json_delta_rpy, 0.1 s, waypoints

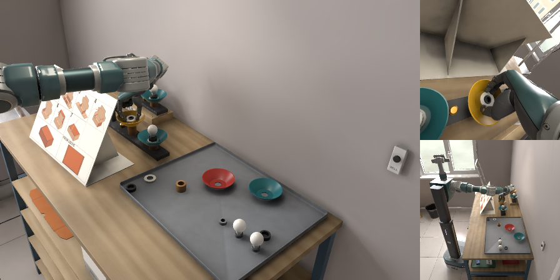R 381 -566 96, 0 1 -100, 39 92 1, 31, tips 16 18 125, 24 63 126, 7 66 125, -10 42 60, -22 41 54. Base. Camera -910 -245 787, 76 -39 -52, -44 -90 3

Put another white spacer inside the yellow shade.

{"arm": {"position": {"x": 0.0, "y": 0.0, "z": -2.0}, "rotation": {"roll": -0.1, "pitch": 0.0, "yaw": 0.0}, "grip": 0.17, "thumb": {"thumb_x": -0.5, "thumb_y": 7.6, "thumb_z": -0.9}, "index": {"index_x": -0.5, "index_y": -2.5, "index_z": -0.6}, "middle": {"middle_x": -0.4, "middle_y": -3.3, "middle_z": -1.1}, "ring": {"ring_x": -0.2, "ring_y": -0.2, "ring_z": -1.2}, "little": {"little_x": 0.3, "little_y": -0.1, "little_z": -0.8}}}
